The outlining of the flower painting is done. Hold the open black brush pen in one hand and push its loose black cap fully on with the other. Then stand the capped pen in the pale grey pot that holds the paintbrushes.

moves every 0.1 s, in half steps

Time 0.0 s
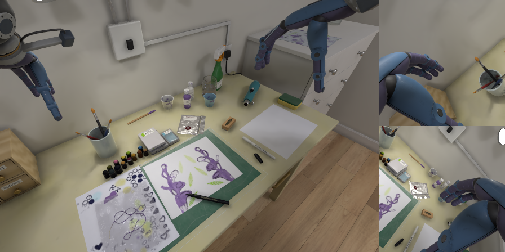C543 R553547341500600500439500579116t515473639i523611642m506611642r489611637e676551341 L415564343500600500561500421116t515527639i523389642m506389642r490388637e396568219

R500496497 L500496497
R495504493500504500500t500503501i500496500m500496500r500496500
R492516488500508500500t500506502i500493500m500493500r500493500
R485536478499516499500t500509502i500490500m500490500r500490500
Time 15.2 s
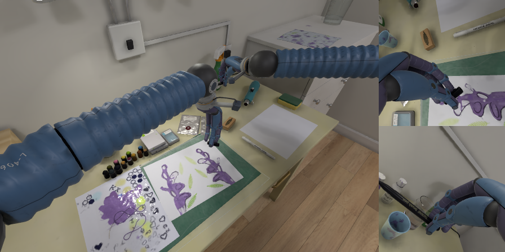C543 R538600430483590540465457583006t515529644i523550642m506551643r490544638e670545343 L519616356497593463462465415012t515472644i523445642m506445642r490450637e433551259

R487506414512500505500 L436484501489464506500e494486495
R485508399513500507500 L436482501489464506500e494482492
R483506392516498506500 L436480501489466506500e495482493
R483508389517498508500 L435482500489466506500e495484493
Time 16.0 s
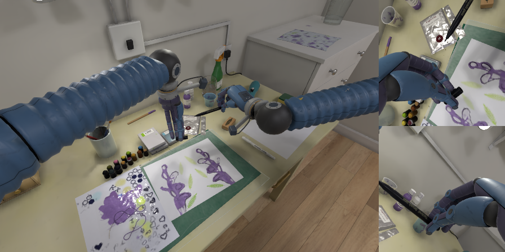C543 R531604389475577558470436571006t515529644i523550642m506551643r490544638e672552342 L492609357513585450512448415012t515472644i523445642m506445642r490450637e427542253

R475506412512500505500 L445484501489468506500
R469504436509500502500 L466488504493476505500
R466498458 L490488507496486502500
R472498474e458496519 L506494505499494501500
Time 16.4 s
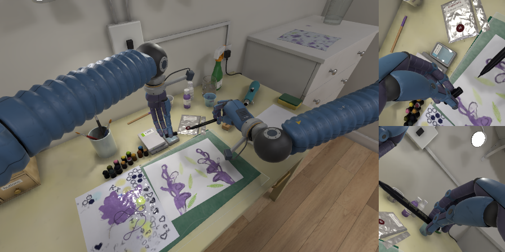C543 R525605373472571565472430565006t515529644i523550642m506551643r490544638e663553347 L483606358522582448530443423012t515472644i523445642m506445642r490450637e428541253

R480498487500500500500e467494513 L513496504499498501500
R490496493 L510496501
hold
L500498497
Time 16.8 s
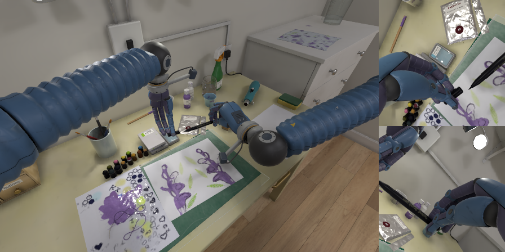C543 R522605371472571565472430565006t515529644i523550642m506551643r490544638e659552349 L485606359522582447532442425012t515472644i523445642m506445642r490450637e430540255

R499496499
hold
hold
hold
R501494499
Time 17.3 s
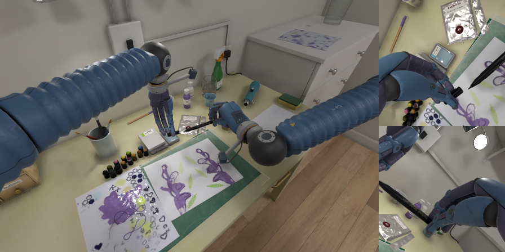C543 R521605371472571565472430565006t515529644i523550642m506551643r490544638e659552349 L485606359522582447532443425012t515472644i523445642m506445642r490450637e430540255

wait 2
L500496497
hold
L501496496503500497500
L505496494504500493500
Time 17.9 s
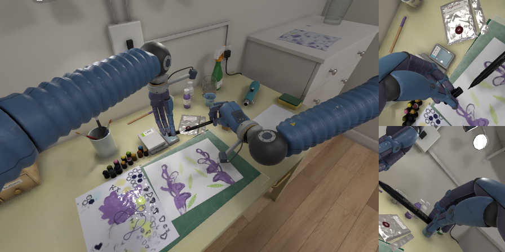C543 R522605371472571565472430565006t515529644i523550642m506551643r490544638e660552349 L485606359522582447532443425012t515472644i523445642m506445642r490450637e429540254

L507496493505500488500
L511496494506502484500
L513496495506502484500
L511498500504502490500
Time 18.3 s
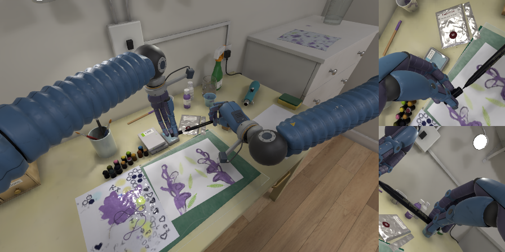C543 R522605371472571565472430565006t515529644i523550642m506551643r490544638e660552349 L488606358530581451525443422012t515472644i523445642m506445642r490450637e425544252

L513498504501502496500
L514498505500502497500
L513496504
L507496501501500499500
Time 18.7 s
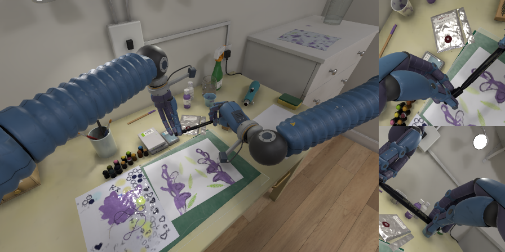C543 R522605371472571565472430565006t515529644i523550642m506551643r490544638e660552349 L491606360532581450523443421012t515472644i523445642m506445642r490450637e427546253

R500496497 L504496498
L500496497501500499500
L500496497
hold
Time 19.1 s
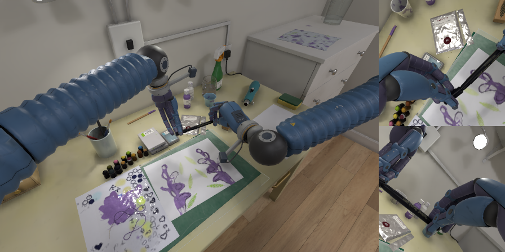C543 R522605371472571565472430565006t515529644i523550642m506551643r490544638e660552349 L491606360532581451522443421012t515472644i523445642m506445642r490450637e427546253

hold
L501498499
L504498498500502500500
L504496498
L504496498
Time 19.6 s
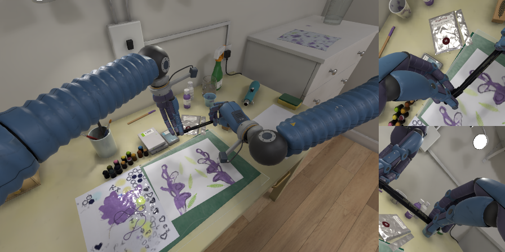C543 R522605371472571565472430565006t515529644i523550642m506551643r490544638e660552349 L492606360532581451521443421012t515472644i523445642m506445642r490450637e427546254

hold
L501496499
hold
L501494496
hold
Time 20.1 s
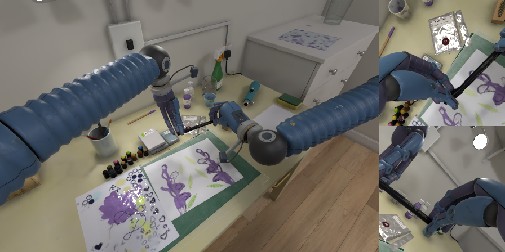C543 R522605371472571565472430565006t515529644i523550642m506551643r490544638e660552349 L492606360532581451521443421012t515472644i523445642m506445642r490450637e427546254

hold
L501496499
L501496499500498503500
L503496497
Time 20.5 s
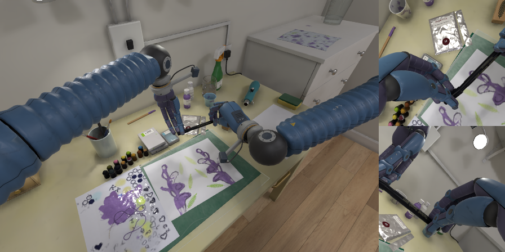C543 R522605371472571565472430565006t515529644i523550642m506551643r490544638e660552349 L493606360531581451523443421012t515472644i523445642m506445642r490450637e428546254

L504494498500498503500e513492509
Le513498512
L500496497499500501500
hold
